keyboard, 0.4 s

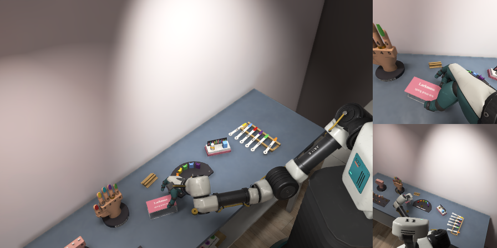R -123 1180 765, -44 88 -16, -34 0 94, 47, tips 15 4 125, 15 89 126, 6 44 74, -10 40 66, -21 39 60. Base. Camera 1262, -2 71 71, 100 4 0

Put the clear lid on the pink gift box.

> a1 s2 e1
